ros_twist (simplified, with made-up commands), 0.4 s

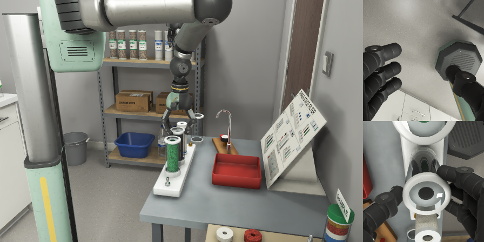R 370 -127 1020, -3 1 -100, -92 39 3, 49, tips 0 -30 144, 23 24 145, 0 36 147, -23 30 146. L 523 549 1254, 1 -1 -100, 11 -99 1, 52, tips 0 36 145, 23 -33 147, 0 -34 146, -23 -34 146. Base. Camera 125 -1115 1429, 24 91 -34, 97 -25 0

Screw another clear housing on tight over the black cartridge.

right_twist: {linear: {x: -0.009, y: -0.002, z: -0.002}, angular: {x: 0.02, y: 0.00, z: -2.05}}
right_gripper: {position: 0.034}
right_thumb: {thumb_x: 0.000, thumb_y: 0.000, thumb_z: 0.000}
right_index: {index_x: 0.000, index_y: 0.000, index_z: 0.000}
right_middle: {middle_x: 0.000, middle_y: 0.000, middle_z: 0.000}
right_ring: {ring_x: 0.000, ring_y: 0.000, ring_z: 0.000}
left_twist: {linear: {x: 0.000, y: 0.000, z: 0.000}, angular: {x: 0.00, y: 0.00, z: 0.00}}
left_gripper: {position: 0.052}
left_thumb: {thumb_x: 0.000, thumb_y: 0.000, thumb_z: 0.000}
left_index: {index_x: 0.000, index_y: 0.000, index_z: 0.000}
left_middle: {middle_x: 0.000, middle_y: 0.000, middle_z: 0.000}
left_ring: {ring_x: 0.000, ring_y: 0.000, ring_z: 0.000}
cmd_vel: {linear: {x: 0.000, y: 0.000}, angular: {z: 0.000}}
